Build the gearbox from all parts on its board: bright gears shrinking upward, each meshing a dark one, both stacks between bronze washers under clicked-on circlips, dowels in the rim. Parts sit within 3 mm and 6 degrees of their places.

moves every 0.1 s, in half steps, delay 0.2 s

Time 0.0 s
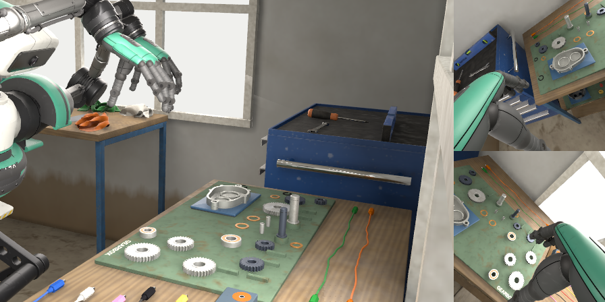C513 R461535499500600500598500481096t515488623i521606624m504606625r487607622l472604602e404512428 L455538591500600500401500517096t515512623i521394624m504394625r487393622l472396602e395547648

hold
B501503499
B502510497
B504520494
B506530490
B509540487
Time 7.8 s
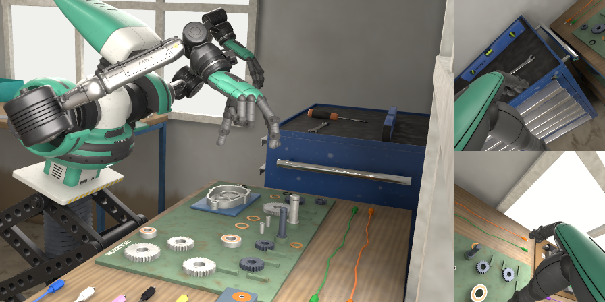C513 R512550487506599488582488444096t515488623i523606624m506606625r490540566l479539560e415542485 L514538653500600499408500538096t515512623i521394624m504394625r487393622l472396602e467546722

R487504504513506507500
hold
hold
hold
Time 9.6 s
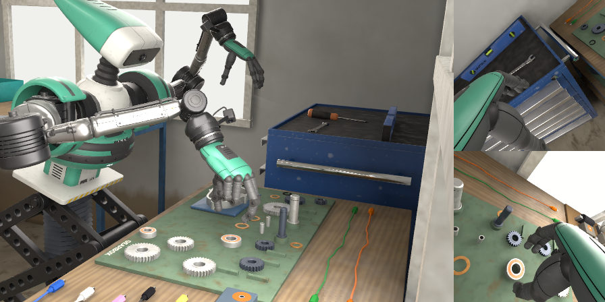C513 R509587489499600500579501439053t515512624i524580626m506581625r490540566l478539559e408554482 L514538653500600499408500538096t515512623i521394624m504394625r487393622l472396602e468547722

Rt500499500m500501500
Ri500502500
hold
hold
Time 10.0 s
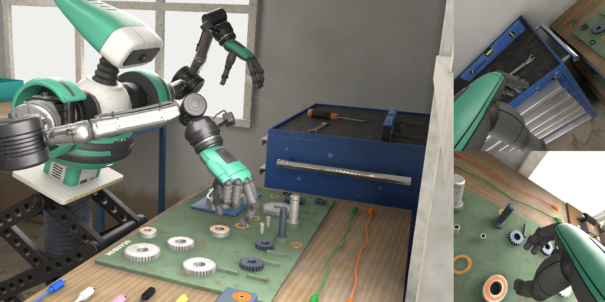C513 R508588489499600500579501439050t515514624i524579626m507579625r490540566l479539560e408554482 L514538653500600499408500538096t515512623i521394624m504394625r487393622l472396602e468547722

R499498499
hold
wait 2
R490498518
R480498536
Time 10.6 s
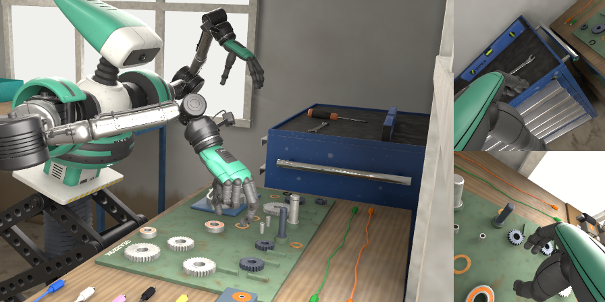C513 R508588489499600500579501439051t515513624i524580626m506580625r490540566l479539560e407554481 L514538653500600499408500538096t515512623i521394624m504394625r487393622l472396602e468547722

R469498557
R463500566
R468500559e490490498
R477500542501502501500e497490500
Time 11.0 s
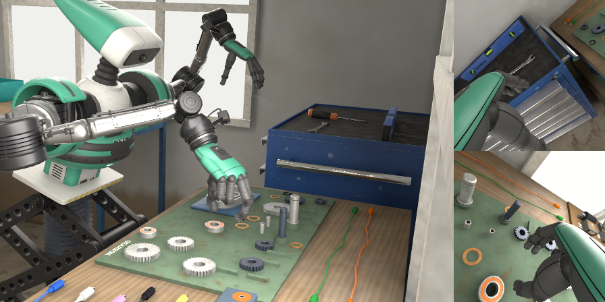C513 R505588495499600500579501439051t515513624i524580626m506580625r490540566l479539560e406554481 L514538653500600500408500538096t515512623i521394624m504394625r487393622l472396602e468547722

R488498522
hold
hold
hold
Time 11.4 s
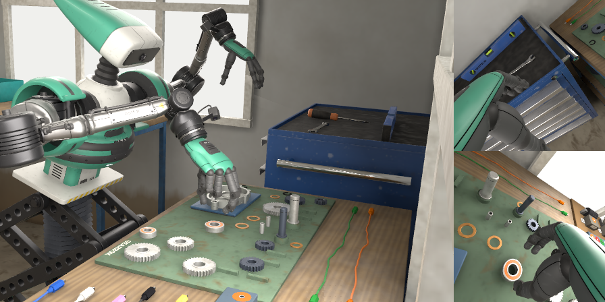C513 R500588505499600500578501438051t515513624i524580626m506580625r490540566l479539560e405553481 L514538653500600499408500538096t515512623i521394624m504394625r487393622l472396602e468547722

R500516500
R500534500
R497544500500498500500
R497542500
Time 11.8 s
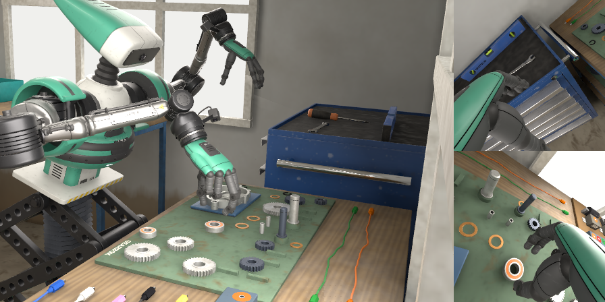C513 R500590505499600501578501438051t515513624i524580626m506580625r490540566l479539560e405553481 L514538653500600499408500538096t515512623i521394624m504394625r487393622l472396602e468547722

R500534500
R500526500
R500520500
R500520500
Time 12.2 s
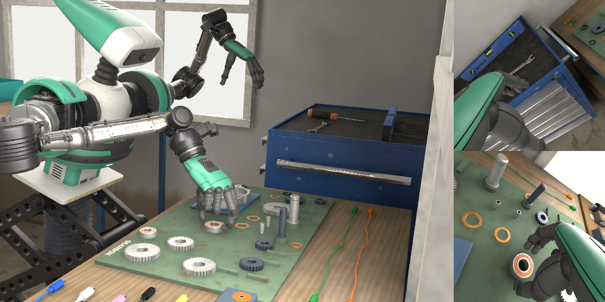C513 R500598505499600501579501439051t515513624i524580626m506580625r490540566l479539560e404556481 L514538653500600499408500538096t515512623i521394624m504394625r487393622l472396602e468547722

R500514500
R499516501t500503500i500497500m500498500
R500514500t500509500i500492500m500492500
R500512500t500512500i500488500m500488500
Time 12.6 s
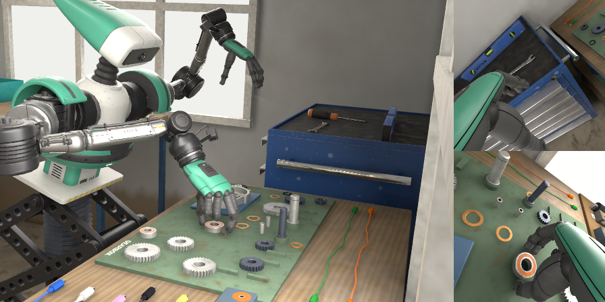C513 R500599505500600500579500439051t515513624i524579625m506579625r490540566l479539560e404557481 L513538653500600499408501538096t515512623i521394624m504394625r487393622l472396602e468547722

Rt500512500i500488500m500489500
Rt500506499i500494499m500499500
Rt500502499m500499499
Rt501509498i499496499m500495498r500500499l500500499
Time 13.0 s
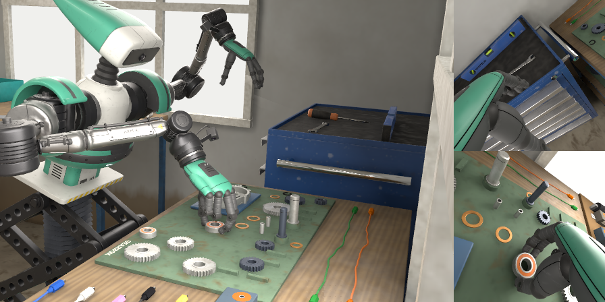C513 R500599505500600500579500438037t515519625i524571626m506571626r490540566l479539560e404557481 L513538653500600499408500538096t515512623i521394624m504394625r487393622l472396602e468547722

R497510500t501516497i499492499m500491498r500500497l500500497
R497504500t502521495i499490498m500489497
R497494500t501519496r500500497l501500497
R497482503r500500497l501501497
R500468508r500500497
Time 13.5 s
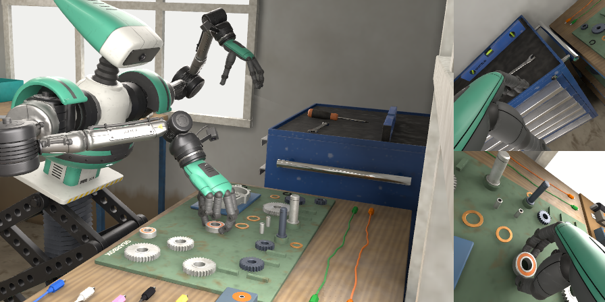C513 R500599505500600500579500439035t515521624i524571625m506571625r490540564l479539557e404557481 L514538653500600499408500538096t515512623i521394624m504394625r487393622l472396602e468547722

R502462526500502500500
R508464548500504500500r500500497l500500498
R513470574500508500500e559484512
R517476592500510500500e577482520
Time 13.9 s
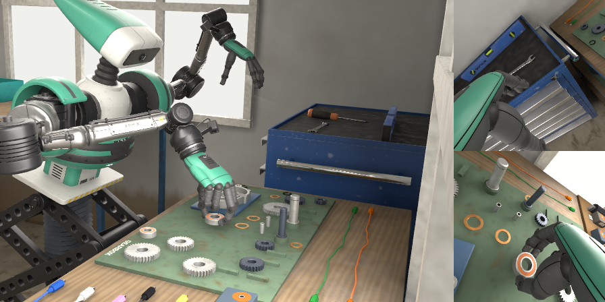C513 R500595507499600501579501438035t515521624i524571625m506571625r490540561l479540554e405556481 L513538653500600500408500538096t515512623i521394624m504394625r487393622l472396602e468546722

R517482604500512500500r500501498l500501498e589484528
R515488608500512500500e594488537
R516490606500512500500
R515496605500512500500r499501499l500501499
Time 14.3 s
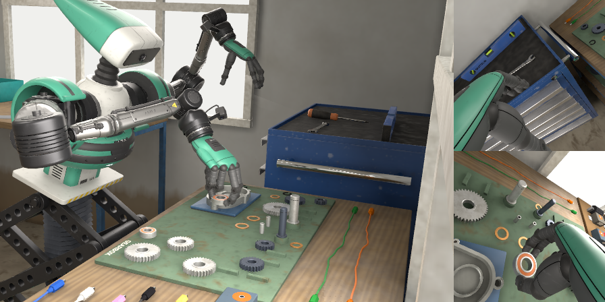C513 R503590524500600501574501433035t515521624i524571625m506571625r490540558l479540552e420553485 L514538653500600500408500538096t515512623i521394624m504394625r487393622l472396602e467546722

R515500596500510500500e580474557
R514506587500508500500e565456556
R510506565500506500500r500502499e543456542
R505508545e529468533
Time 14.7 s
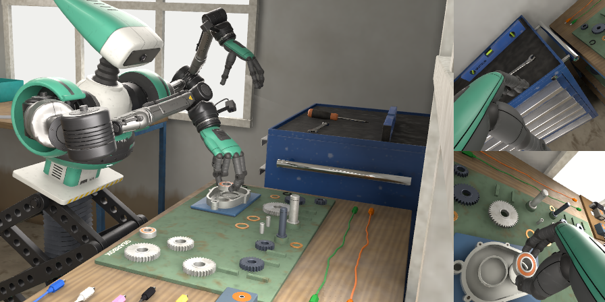C513 R506589545500600500568500427035t515521624i524571625m506571625r490541556l478541551e438550495 L514538653500600500408500538096t515512623i521394624m504394625r487393622l472396602e467546722

R502502520e511482514
R500500506e503490506
hold
hold
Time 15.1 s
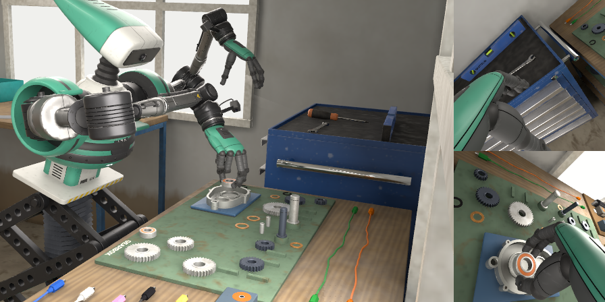C513 R508590556500600500566500425035t515521624i524571625m506571625r490543556l478542550e445543502 L514538653500600499408500538096t515512623i521394624m504394625r487393622l472396602e468546722

R502508493
R503518486
R503522486
R502518493
